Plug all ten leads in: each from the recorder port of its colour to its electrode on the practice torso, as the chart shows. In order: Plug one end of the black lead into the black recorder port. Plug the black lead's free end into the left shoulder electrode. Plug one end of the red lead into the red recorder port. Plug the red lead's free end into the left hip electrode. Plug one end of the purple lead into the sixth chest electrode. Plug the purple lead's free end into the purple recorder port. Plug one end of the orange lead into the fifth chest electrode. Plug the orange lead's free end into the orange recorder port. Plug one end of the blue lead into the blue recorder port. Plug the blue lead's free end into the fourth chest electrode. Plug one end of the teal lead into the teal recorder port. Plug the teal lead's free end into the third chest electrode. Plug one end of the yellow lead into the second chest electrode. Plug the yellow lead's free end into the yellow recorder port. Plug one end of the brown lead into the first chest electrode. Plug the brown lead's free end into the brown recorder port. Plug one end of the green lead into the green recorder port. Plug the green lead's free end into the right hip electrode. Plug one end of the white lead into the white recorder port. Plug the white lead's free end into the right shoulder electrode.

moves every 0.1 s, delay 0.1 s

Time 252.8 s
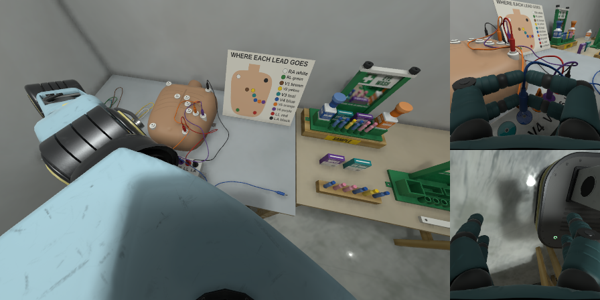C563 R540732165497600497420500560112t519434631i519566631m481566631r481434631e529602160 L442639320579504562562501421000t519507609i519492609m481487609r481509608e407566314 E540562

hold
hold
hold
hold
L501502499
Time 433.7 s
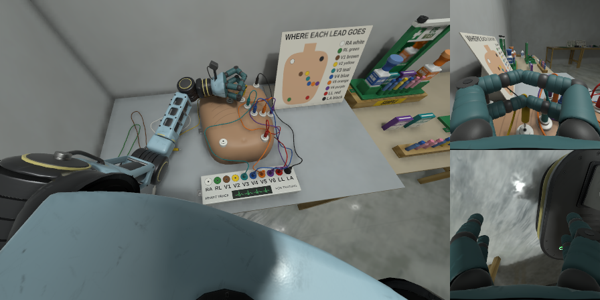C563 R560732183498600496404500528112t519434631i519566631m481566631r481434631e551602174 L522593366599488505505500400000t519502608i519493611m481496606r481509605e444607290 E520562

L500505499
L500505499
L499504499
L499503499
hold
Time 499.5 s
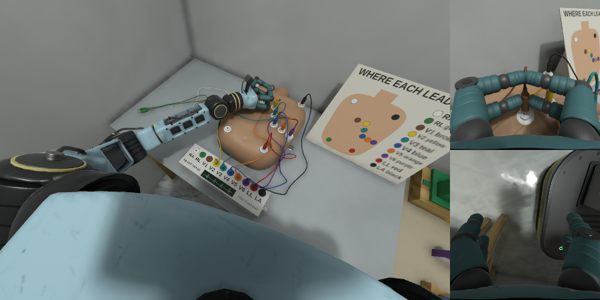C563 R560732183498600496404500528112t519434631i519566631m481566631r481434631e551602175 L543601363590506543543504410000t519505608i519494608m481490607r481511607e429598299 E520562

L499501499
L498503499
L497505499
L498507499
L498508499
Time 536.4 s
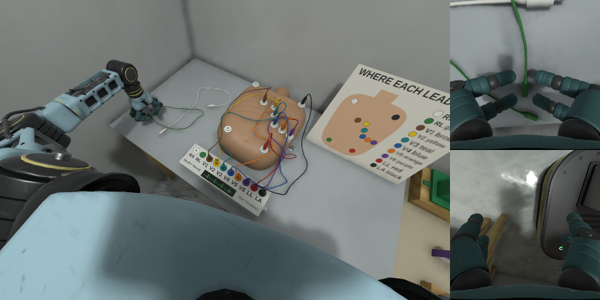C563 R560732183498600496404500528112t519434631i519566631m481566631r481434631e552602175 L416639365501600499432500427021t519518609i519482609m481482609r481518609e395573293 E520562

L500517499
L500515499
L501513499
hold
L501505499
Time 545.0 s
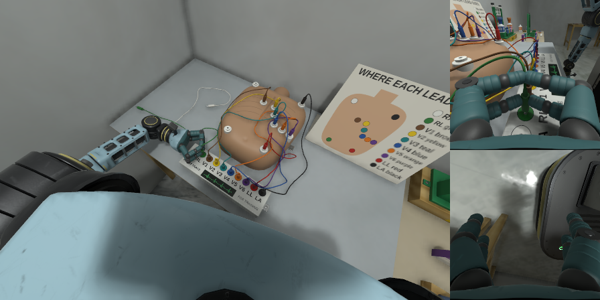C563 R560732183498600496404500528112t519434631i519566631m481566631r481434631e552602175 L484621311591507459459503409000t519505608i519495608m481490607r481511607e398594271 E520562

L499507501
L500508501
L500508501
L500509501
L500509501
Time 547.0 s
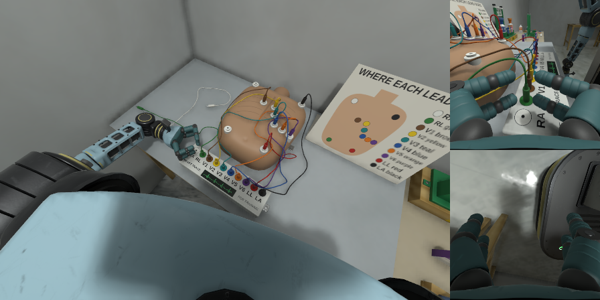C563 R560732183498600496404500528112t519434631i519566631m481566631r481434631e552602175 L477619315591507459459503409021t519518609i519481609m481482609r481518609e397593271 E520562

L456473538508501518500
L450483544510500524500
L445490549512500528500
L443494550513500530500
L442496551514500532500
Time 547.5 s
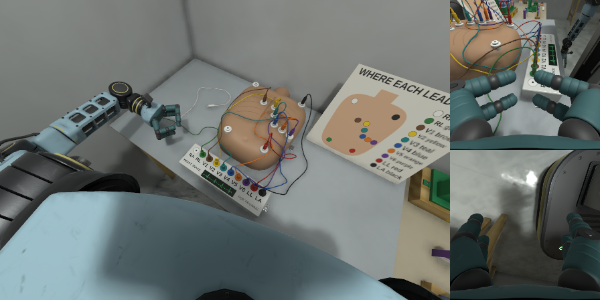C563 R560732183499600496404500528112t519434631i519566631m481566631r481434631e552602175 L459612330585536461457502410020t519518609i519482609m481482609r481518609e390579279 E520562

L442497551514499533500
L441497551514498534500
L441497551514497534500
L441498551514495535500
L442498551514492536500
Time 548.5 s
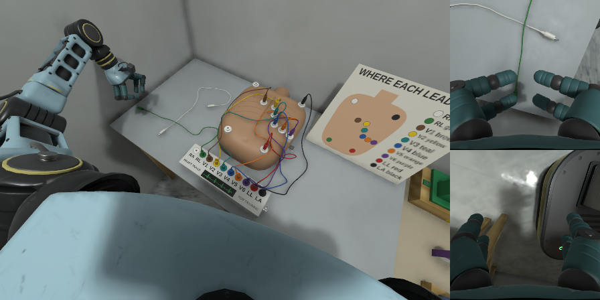C563 R560732183499600496404500528112t519434631i519566631m481566631r481434631e552602175 L413614370525596492472499404020t519518609i519482609m481482609r481518609e396567298 E520562

L470540528507508521500
L483547516505514514500
L493551507503513508500
L498549502502511504500
L500540500
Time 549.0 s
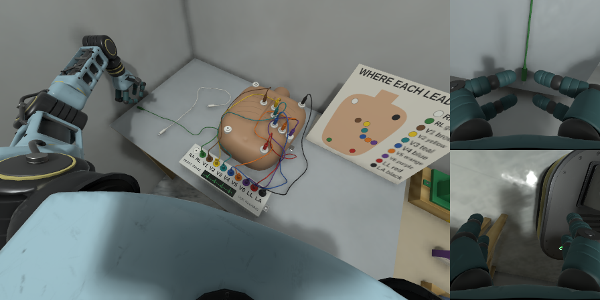C563 R560732183498600496404500528112t519434631i519566631m481566631r481434631e552602174 L402629379503600498463499407020t519518609i519482609m481482609r481518609e403570304 E520562

L501529499
hold
L501507499
hold
hold
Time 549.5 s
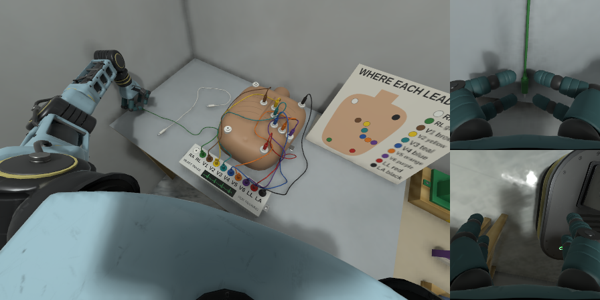C563 R560732183499600496404500528112t519434631i519566631m481566631r481434631e552602174 L402638379502600498459499409020t519518609i519482609m481482609r481518609e406573304 E520562

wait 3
L501499499
hold
hold
L503502498
L504506497501500501500
L505511496
L505514496
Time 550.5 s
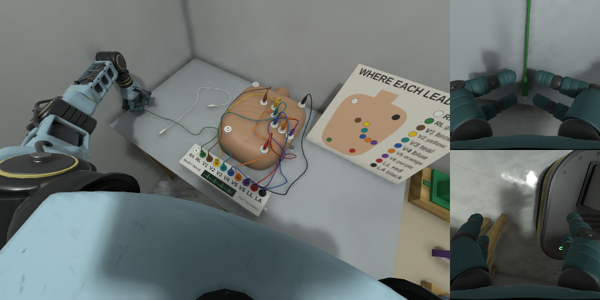C563 R560732183499600496404500528112t519434631i519566631m481566631r481434631e552602174 L403640379502600499459500409020t519518609i519482609m481482609r481518609e406574304 E520562

L504515497
L503514498
L502513499
L501512499
L501508499
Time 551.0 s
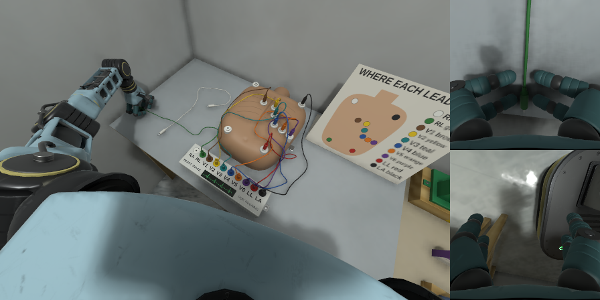C563 R560732183499600496404500528112t519434631i519566631m481566631r481434631e552602174 L404645378502600499459500409020t519518609i519482609m481482609r481518609e407576304 E520562

hold
L500504499r500500501
Lt500495500i500505500m500504501r500496501
hold
Lm500504501r500496501
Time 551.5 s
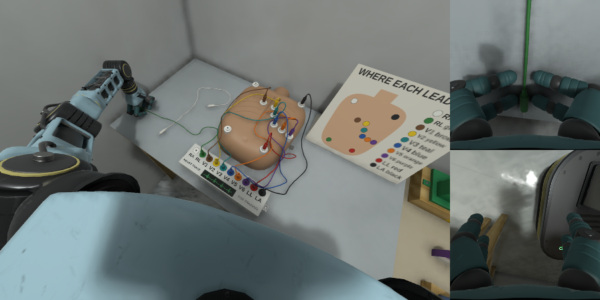C563 R560732183498600496404500528112t519434631i519566631m481566631r481434631e551602175 L403646379501600499458500409015t519515609i519484609m481484608r481516608e407576304 E520562

Lt500496501i500504501m500504501r500496501
Lt500496501i500504501m500504501r500496501
Lt500496501i500504501m500502501r500498501
Lt500495500i500505500m500498501r500502501
Lt500495500i500505500
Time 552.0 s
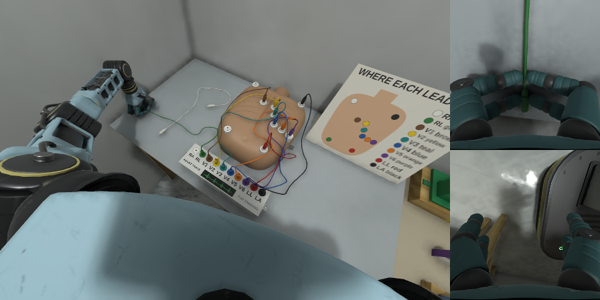C563 R560732183498600496404500528112t519434631i519566631m481566631r481434631e551602175 L403646379501600500459500409002t519509609i519490609m481488609r481512608e407576304 E520562

Lt500495500i500505500
Lt500499499i500502498m500502499r500498499
Lt500495496i500509494m500509495r500491495
Lt500491492i500514488m500515490r500485490
Lt500490492i500516487m500515489r500485489
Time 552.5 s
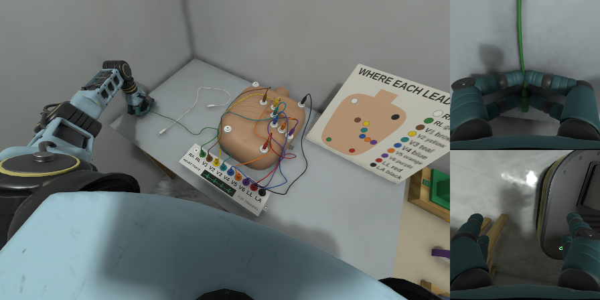C563 R560732183498600496404500528112t519434631i519566631m481566631r481434631e551602175 L403646378502600499458500409000t519506608i519492608m481488608r481511607e407576304 E520562

hold
Li500513489
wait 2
L501495499
L501485499
L503469499499500498500
L508454497499500497500
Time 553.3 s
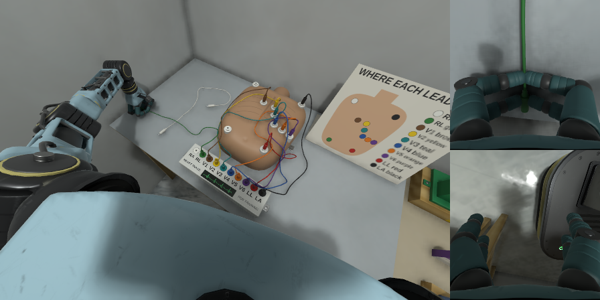C563 R560732183498600496404500528112t519434631i519566631m481566631r481434631e552602174 L404646378501600499459500409000t519505607i519494607m481489607r481511607e407576303 E520562

L520442493497501494500e485482496
L532436489496502490500e485481496
L543434486494502487500
L550435484492502485500
L555438482491502483500
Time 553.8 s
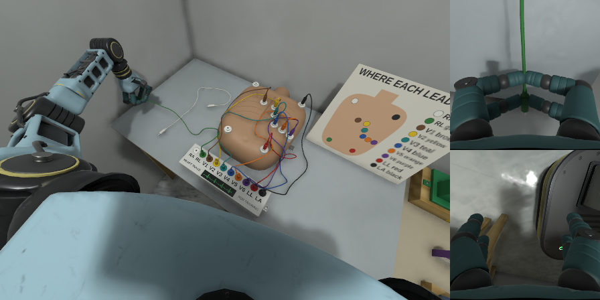C563 R560732183499600496404500528112t519434631i519566631m481566631r481434631e552602174 L412625376509599496458501409000t519505607i519494607m481489607r481511607e401570302 E520562

L558440481491503482500
L560442480490503481500e506492509
L562444480490503481500e506488510
L563446479489503480500e506485511
L564447479489503479500e507486511
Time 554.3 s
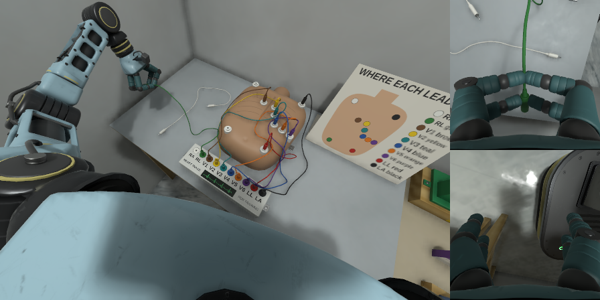C563 R560732183499600496404500528112t519434631i519566631m481566631r481434631e552602174 L434603369531594485455501411000t519505607i519494607m481489607r481511607e402567304 E520562

L565448479488503478500e509489511
L565449479488503477500e511492512
L566451479487503476500e515497513
L567452478486503475500
L569454478485503474500
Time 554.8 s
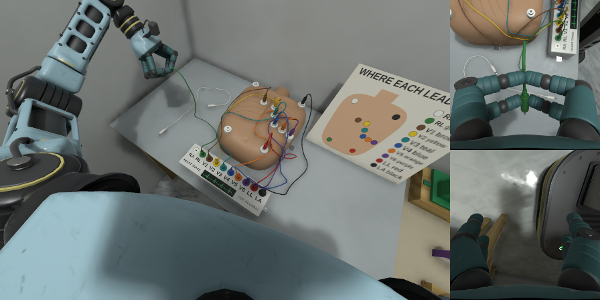C563 R560732183498600496404500528112t519434631i519566631m481566631r481434631e552602174 L459583361554579471452500412000t519505607i519494607m481489607r481511607e405562308 E520562

L569456478485503473500
L570458478484503472500
L571460477483503471500
L573463477481504469500
L573469477479505466500
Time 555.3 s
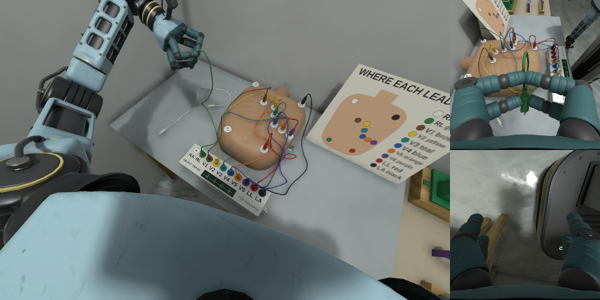C563 R560732183498600496404500528112t519434631i519566631m481566631r481434631e552602174 L485566353574550456449500414000t519505607i519494607m481489607r481511607e414567313 E520562

L567479479477505465500
L556492481477506466500
L538514482482507474500
L520535480489507484500
L505553474496506494500
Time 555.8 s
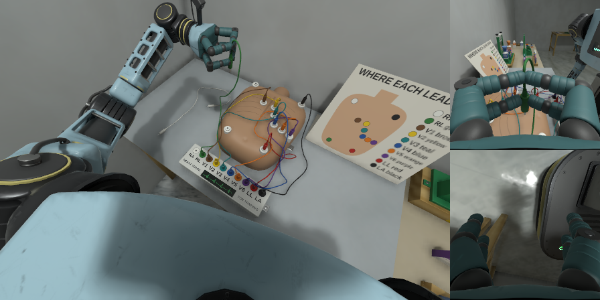C563 R560732183498600496404500528112t519434631i519566631m481566631r481434631e551602174 L509559345581503442442500419000t519505607i519494607m481489607r481510607e428580313 E520562

L495563467502505502500
L489568464504503505500
L487568465504502505500e475519473
L490563473
L493554481502501502500
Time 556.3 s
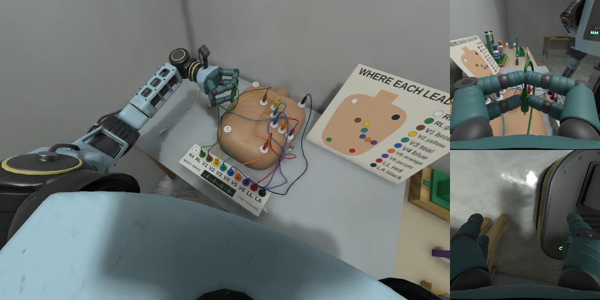C563 R560732183498600496404500528112t519434631i519566631m481566631r481434631e551602175 L509582334578500438438500422000t519505607i519494607m481489607r481510607e425591304 E520562

L497542490
L499530495
L500517497
hold
hold
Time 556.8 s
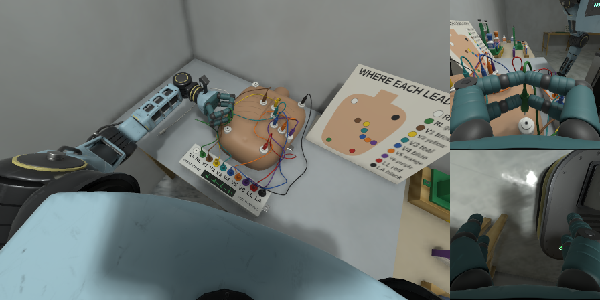C563 R560732183498600496404500528112t519434631i519566631m481566631r481434631e551602175 L507598329578502437437501422000t519505607i519494607m481489607r481510607e423594300 E520562

hold
hold
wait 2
L499500500
hold
hold
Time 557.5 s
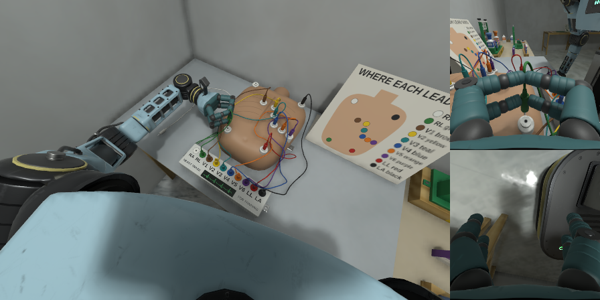C563 R560732183498600496404500528112t519434631i519566631m481566631r481434631e551602175 L507599329578503437437501422000t519505607i519494607m481489607r481510607e423595300 E520562

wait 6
L500502498501500502500
L501506497502500503500
L501509497503500503500
L501510497503500503500
L500509498
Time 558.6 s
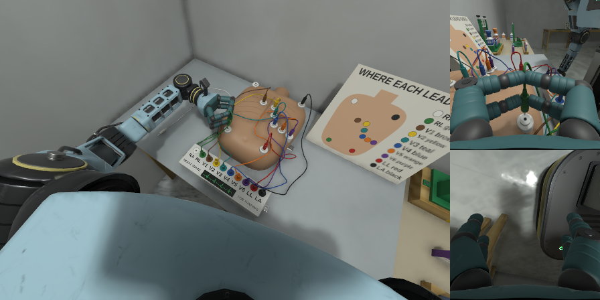C563 R560732183498600496404500528112t519434631i519566631m481566631r481434631e551602175 L507600329577505437437500422000t519505607i519494607m481489607r481510607e422594300 E520562

L500508498
L500506499
L500506499
hold
hold
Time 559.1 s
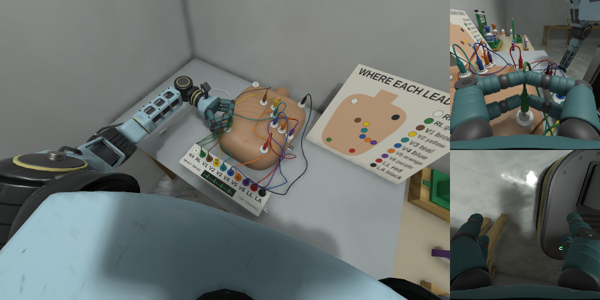C563 R560732183498600496404500528112t519434631i519566631m481566631r481434631e551602175 L507603328577508437437501422000t519505607i519494607m481489607r481510607e422595299 E520562

hold
hold
L500502500
L499504501
L498506501
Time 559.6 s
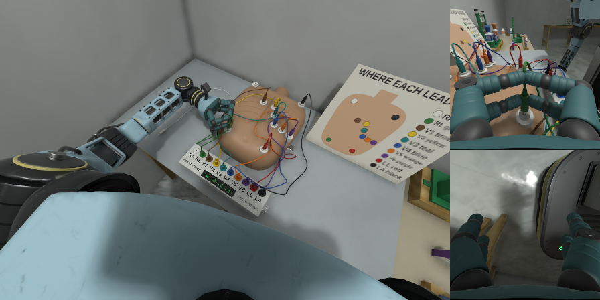C563 R560732183498600496404500528112t519434631i519566631m481566631r481434631e551602175 L507604328577508437437501423000t519505607i519494607m481489607r481510607e423595299 E520562

L498507501
L499508501
L500508500
L500509500
L500509500
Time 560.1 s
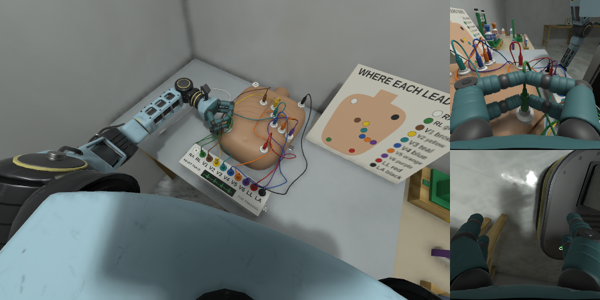C563 R560732183498600496404500528112t519434631i519566631m481566631r481434631e552602175 L507606329577508437437501422000t519505607i519494607m481489607r481510607e423595300 E520562

L500509500
L500506500
hold
hold
L500502500
L500499500t500495495i500509492m500511492r500490492
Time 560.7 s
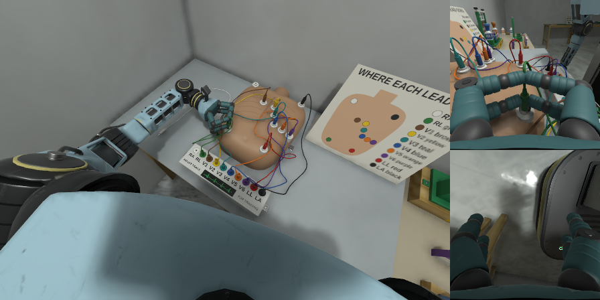C563 R560732183498600496404500528112t519434631i519566631m481566631r481434631e552602175 L507607329577508437437501422000t519505607i519494607m481489607r481510607e424595300 E520562

Lt500504499i500499498m500502498r500498498
L499499500t500512501i500490501m500494501r500506501
L496499503t500513502i500487502m500493502r500507502
L491499506t500512503i500487503m500493502r500507502
L488495510t500505501i500493501
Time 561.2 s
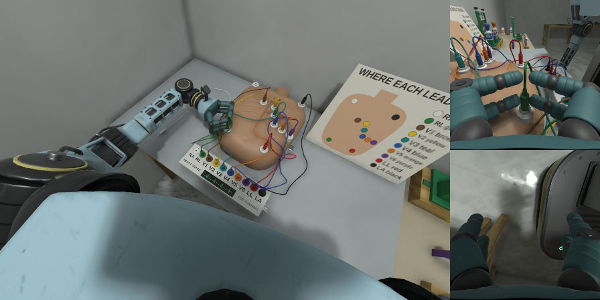C563 R560732183498600496404500528112t519434631i519566631m481566631r481434631e551602175 L506606329577508437437501422011t519514608i519488608m481485608r481514608e423595299 E520562

L486489511501500501500t500501500i500498500m500498500r500502500
L489472508506500507500
L493457505512500514500t500499500i500501500
L493451502518500522500t500499500
L489456501522498528500e473460516
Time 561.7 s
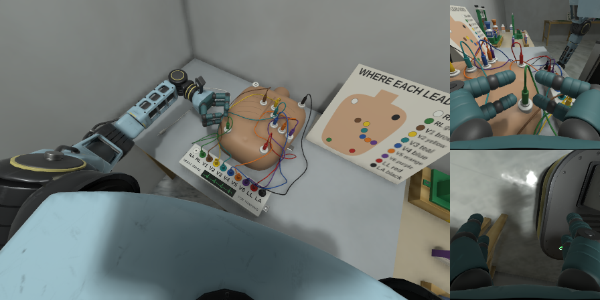C563 R560732183498600496404500528112t519434631i519566631m481566631r481434631e552602174 L502600333577515438437501422021t519519609i519481609m481481609r481518609e420591301 E520562

L479469502523493532500
L468481503523487533500
L458490502521481533500
L452495501519477532500
L448499500516473532500
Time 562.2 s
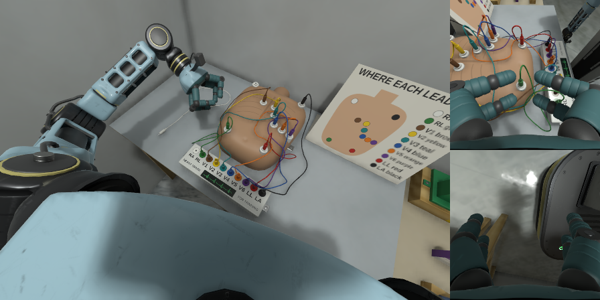C563 R560732183498600496404500528112t519434631i519566631m481566631r481434631e551602174 L493589334566561456445500416020t519518609i519482609m481481609r481518609e407576304 E520562

L446502500512471531500
L445508503509469531500
L444514506506467530500
L445521511503465528500
L446526516501464527500
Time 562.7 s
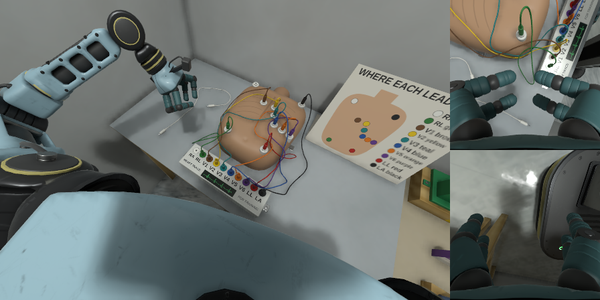C563 R560732183498600496404500528112t519434631i519566631m481566631r481434631e552602175 L472592336544589491482499402020t519518609i519482609m481481609r481518609e391559294 E520562

L448532521498463525500
L449537524496461523500
L451542526495460520500
L452547527494459517500
L454552524494458513500
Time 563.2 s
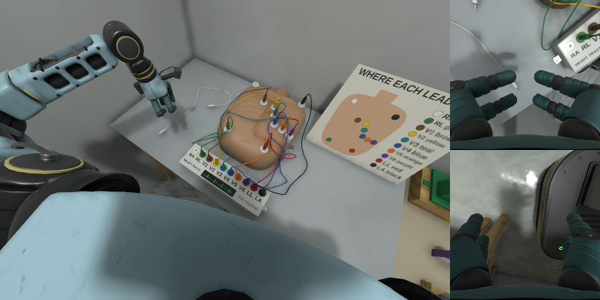C563 R560732183498600496404500528112t519434631i519566631m481566631r481434631e552602175 L451604344514599503532498405020t519518609i519482609m481481609r481518609e388556291 E520562

L457554520496459509500
L467550513498465505500
L478544507499473503500
L489532503500483501500
L496522501500490501500
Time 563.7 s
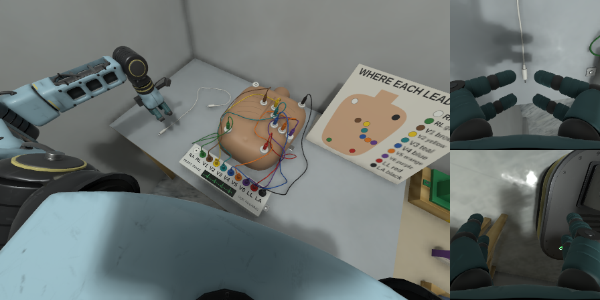C563 R560732183499600496404500528112t519434631i519566631m481566631r481434631e552602175 L436623352502600501574499432020t519518609i519482609m481481609r481518609e389560291 E520562

L499513500
hold
hold
hold
hold
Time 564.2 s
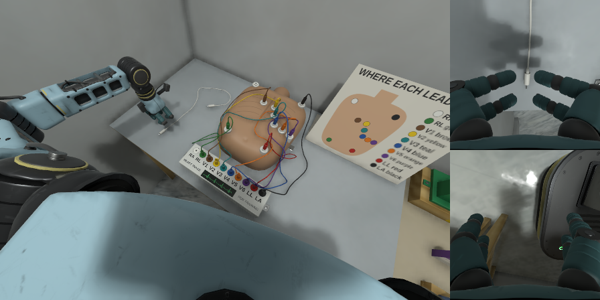C563 R560732183498600496404500528112t519434631i519566631m481566631r481434631e552602175 L434629352501600501579500439020t519518609i519482609m481481609r481518609e390562291 E520562

hold
L502507498501502500500
L503517496501503500500
L503534495501504500500
L503545495501504500500
L502542497
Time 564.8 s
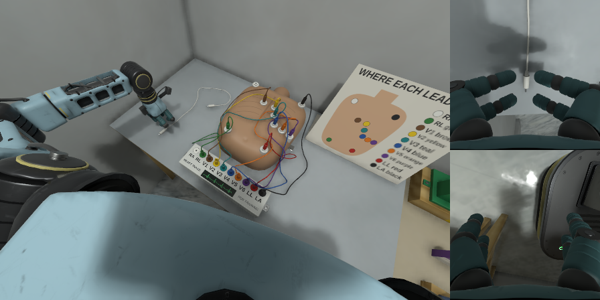C563 R560732183498600496404500528112t519434631i519566631m481566631r481434631e552602175 L435634352501600501578500437020t519518609i519482609m481481609r481518609e390564291 E520562

L502532498
L501521498
L501515499
L501509499
Lm500500501r500500501
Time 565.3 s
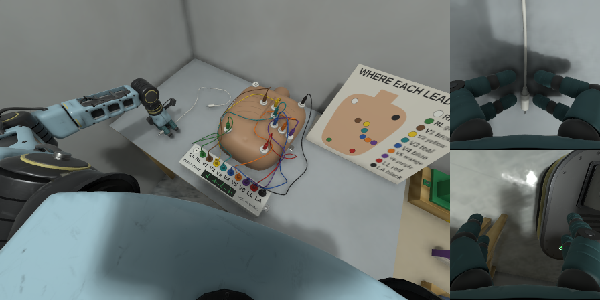C563 R560732183498600496404500528112t519434631i519566631m481566631r481434631e552602175 L435646351501600502576500435020t519518609i519482609m481482609r481518608e392569291 E520562

Lt500495500i500505500m500504501r500496501
hold
Lm500504501
Lt500496501i500504501m500504502r500496502
Lt500496501i500504501m500504502
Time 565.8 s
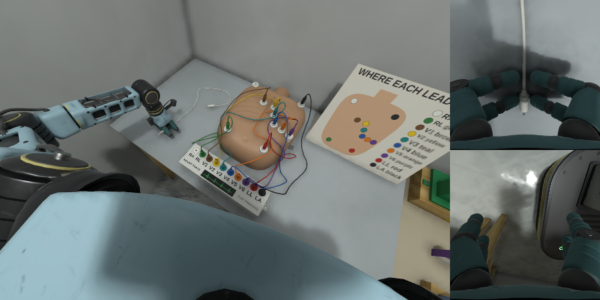C563 R560732183498600496404500528112t519434631i519566631m481566631r481434631e551602175 L435646351501600502576501435011t519513608i519486608m481485608r481514607e392569291 E520562

Lt500496501i500504501r500497502
Lt500495500i500505500m500498501r500502501
Lt500495500i500505500
L500505500500500499500t500495500i500505500
L500504500t500495500i500505500
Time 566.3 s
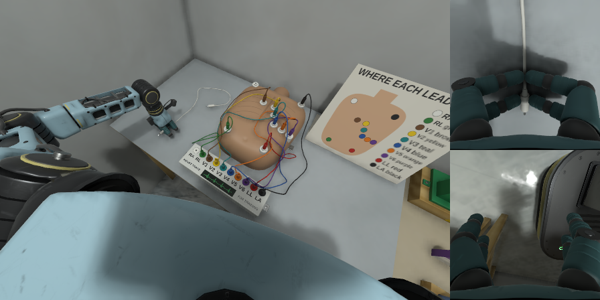C563 R560732183498600496404500528112t519434631i519566631m481566631r481434631e551602175 L435646351501600502576501435000t519507609i519492609m481487608r481513608e392569292 E520562

Lt500500501i500501500m500499501r500501501
Lt500496497i500506496m500506498r500494498
Lt500493494i500512491m500512493r500488493
Lt500490491i500516486m500515489r500485489
hold
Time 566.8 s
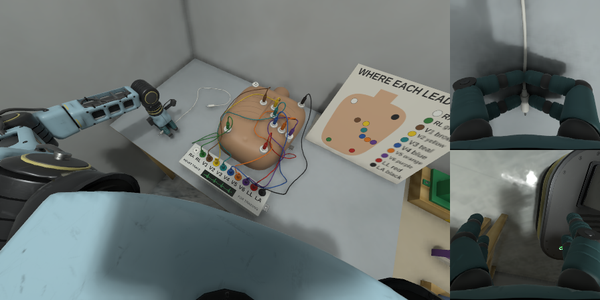C563 R560732183498600496404500528112t519434631i519566631m481566631r481434631e551602175 L435646351501600502576500435000t519505608i519493608m481488607r481511607e392569291 E520562

Li500514488
Lt500491493m500513491r500487491
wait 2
L500495500
L500485500
L501467498500503500500
L503449496501506499500
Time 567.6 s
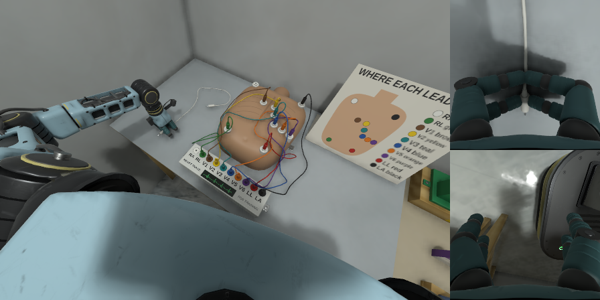C563 R560732183498600496404500528112t519434631i519566631m481566631r481434631e552602175 L435646351501600502576500435000t519505608i519494608m481489607r481511607e392569291 E520562

L505434493502510498500
L507426490503515497500
L507421487504520495500
L508418486505525494500
L508418485504530492500
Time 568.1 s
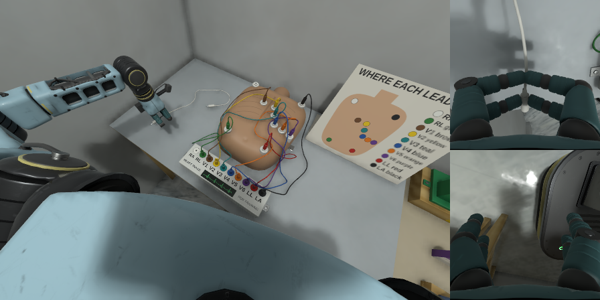C563 R560732183499600496404500528112t519434631i519566631m481566631r481434631e552602175 L437623349505600505567501425000t519505608i519494608m481489607r481511607e387555288 E520562

L509418485504535492500e492462481
L509422485502539491500
L509428485502542492500
L509438486501544491500
L508447488500544491500
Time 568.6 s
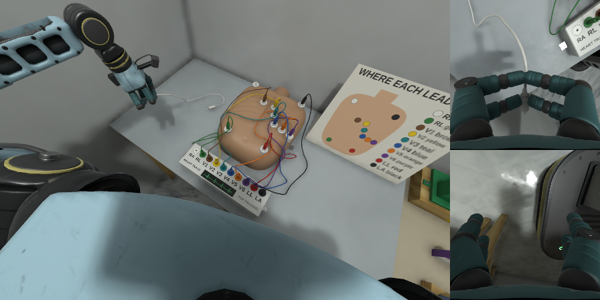C563 R560732183499600496404500528112t519434631i519566631m481566631r481434631e552602175 L440592344517598506528501404000t519505608i519494607m481489607r481511607e383541281 E520562

L507460490499544488500
L506472492497542484500
L509485495494538478500
L512497497491533473500
L519508497487526468500
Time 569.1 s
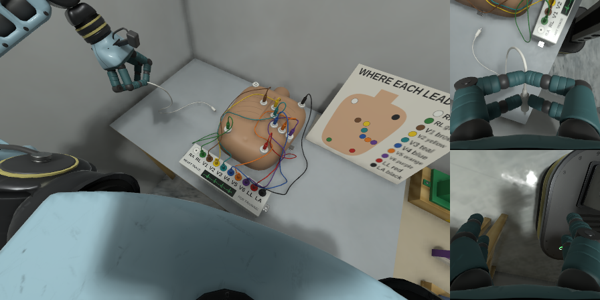C563 R560732183498600496404500528112t519434631i519566631m481566631r481434631e552602175 L443577340533594490472500404000t519505608i519494607m481489607r481511607e384543283 E520562

L526517496484520465500
L533525493481515463500
L537532489479511463500
L540538481477509463500
L541544473476507464500
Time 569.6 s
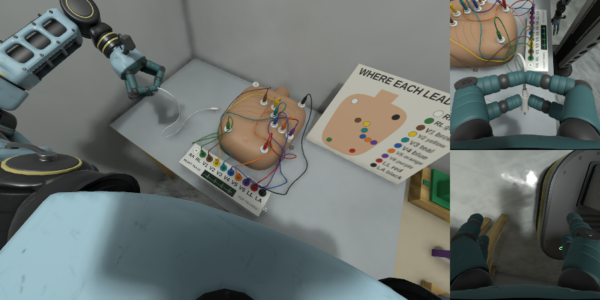C563 R560732183498600496404500528112t519434631i519566631m481566631r481434631e552602174 L454583337563566459446500416000t519505608i519494607m481489607r481511607e388554290 E520562

L541549464477507466500
L539553458478506470500
L537556456482505475500
L534555458485504480500
L527549467490502487500
